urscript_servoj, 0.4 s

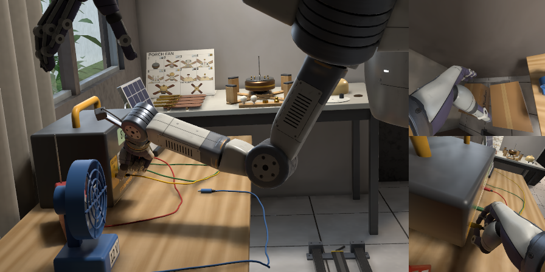R joints 19 16 47 84 -34 -77 83, 405 -713 67, 35 -25 -90, -59 -81 0, 3, tips 16 34 106, 18 60 109, 6 45 62, -10 43 56, -22 42 50. L joints 93 -9 -60 66 44 -103 60, 610 -122 437, 0 0 -100, -100 0 0, 96, tips 15 12 123, 21 -106 124, 4 -106 125, -13 -107 122, -28 -104 102. Torso joints 756. Base. Camera 815 651 502, -42 -88 -23, -89 45 -7
servoj([0.3298, 0.2864, 0.8188, 1.4579, -0.5965, -1.3383, 1.4517]) # right
rq_move(246) # right
set_thumb([0.016, 0.034, 0.106]) # right
set_index([0.018, 0.060, 0.109]) # right
set_middle([0.006, 0.045, 0.062]) # right
set_ring([-0.010, 0.043, 0.056]) # right
set_little([-0.022, 0.042, 0.050]) # right
servoj([1.6231, -0.1491, -1.0426, 1.1502, 0.7632, -1.7945, 1.0396]) # left
rq_move(0) # left
set_thumb([0.015, 0.012, 0.123]) # left
set_index([0.021, -0.106, 0.124]) # left
set_middle([0.004, -0.106, 0.125]) # left
set_ring([-0.013, -0.107, 0.122]) # left
set_little([-0.028, -0.104, 0.102]) # left
set_torso([0.756])
set_base([0.000, 0.000, 0.0000])

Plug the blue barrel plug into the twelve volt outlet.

servoj([0.3322, 0.2860, 0.8181, 1.4574, -0.5977, -1.3399, 1.4520]) # right
rq_move(225) # right
set_thumb([0.017, 0.028, 0.107]) # right
set_index([0.017, 0.066, 0.108]) # right
set_middle([0.006, 0.043, 0.072]) # right
set_ring([-0.010, 0.041, 0.063]) # right
set_little([-0.022, 0.039, 0.057]) # right
servoj([1.6231, -0.1487, -1.0424, 1.1511, 0.7633, -1.7949, 1.0398]) # left
set_base([0.000, 0.000, 0.0006])
